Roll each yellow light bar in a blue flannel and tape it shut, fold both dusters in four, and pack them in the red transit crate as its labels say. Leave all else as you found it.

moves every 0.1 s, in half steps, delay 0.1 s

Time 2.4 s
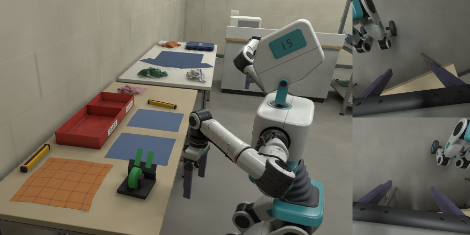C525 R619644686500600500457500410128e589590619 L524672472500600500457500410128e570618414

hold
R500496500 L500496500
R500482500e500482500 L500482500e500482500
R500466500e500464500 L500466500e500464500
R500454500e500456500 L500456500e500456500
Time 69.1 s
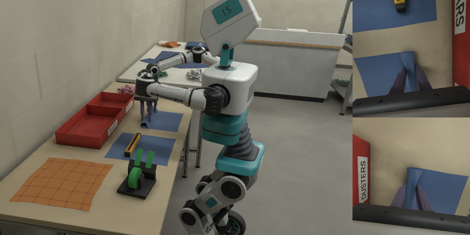C525 R471690677500600500599500484031e539604704 L465690643500600500401500516031e470612568

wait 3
R498500502503500514500e521484515 L500502500503500514500
R498498502506500528500 L498500500504500528500
R498498502504500534500 L498498500504500532500e502470498
R496498502504500534500 L498498500506500532497
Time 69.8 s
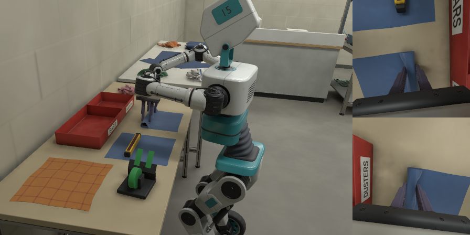C525 R471689677487599503598514485031e545601709 L465689643486599502402486515031e470608568

R496496500506500532500 L496498500506500532500
R496496500506500532500 L496498500504500532500
R498498502504500532500 L498498500504500532500
R498496502504500532500 L498498500504500532500
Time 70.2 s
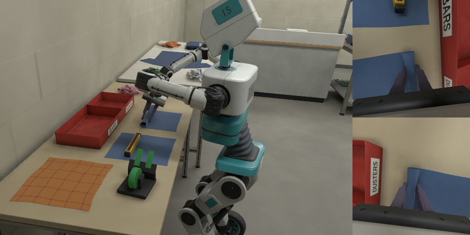C525 R470689677462592507591538486031e554600714 L465689643462592506409462514031e471604570

R496498500506500532500 L496498500504500532500
R496498500506500532500e527520518 L496496500504500532500
R496496502504500534500 L498496500504500532500
R498498502504500534500 L498498500504500532500e522496539
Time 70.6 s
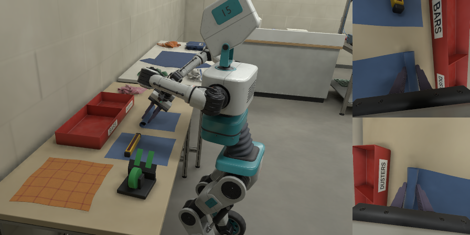C525 R469688677441580510579560487031e560605719 L464688643441580509421440513031e475603576

R496498502506500532500 L498500500504500532500
R494498500506500532500 L496498500506500532500
R496498500506500534500 L496500498506500532500
R496496500506500532500 L498498500504498530500
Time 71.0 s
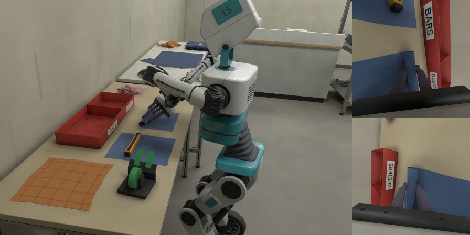C525 R469688677423563512562578490031e566616721 L463688643423562513438422510031e480605585

R498498500503500520500 L500498500503498518500
hold
L500500500500500500500
hold
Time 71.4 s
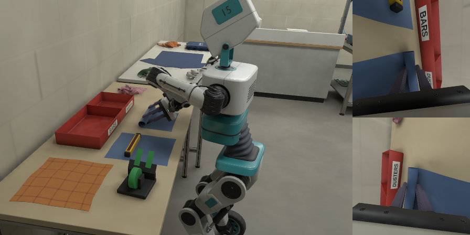C525 R469688677416553514552585491031e567621722 L463688643416553513448415508031e482607588

R500498502
R498494500 L498496500
R496492500500500500516 L496492500500500500516
R494492500 L496492500
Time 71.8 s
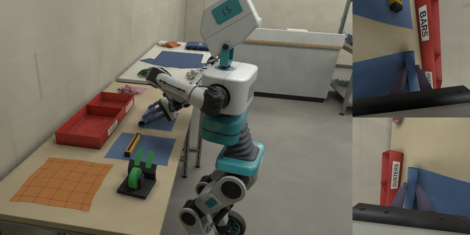C525 R468687678416553514552585492031e567620722 L463687643416553513448415508031e482606587

R496492500 L498492500
R506494500 L506496498
R518498497e508494504 L516500497
R522500497 L522500497
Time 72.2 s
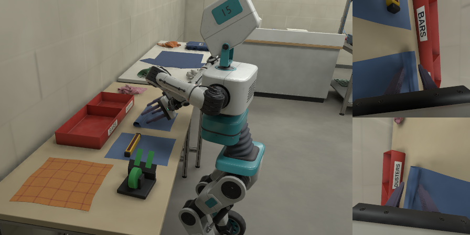C525 R469686678416553514552585491047e568619722 L463686643416553513448415508047e482606587

R522498497 L522498497
R522498497 L522498497
R522494497500500500504 L522494497500500500504
R518484497 L518482497
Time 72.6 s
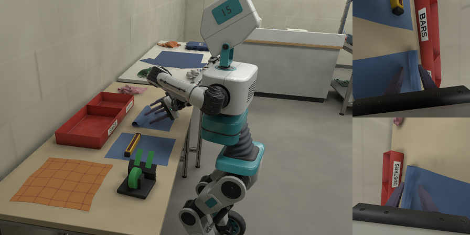C525 R474685677416553514552585491047e571619723 L468686642416553513448415508047e483606589

R512474497500500498506 L514472499500500498506e504476500
R508472500500500494500 L508472498498500494500
R504476500499500486500 L504478498497500486500
R498490500497500476500 L498490500497500476500
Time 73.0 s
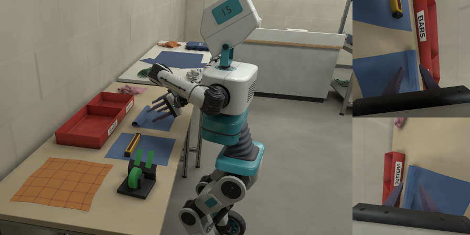C525 R476680677418556513555583491053e573614724 L471680642418556513445417509053e482601587

R494500500494500470500 L494498500496500470500
R494504500494500466500 L492504500494500466500
R494504500494500464500e467444482 L492504502494500466500
R494504500494500464500 L494504500496500466500
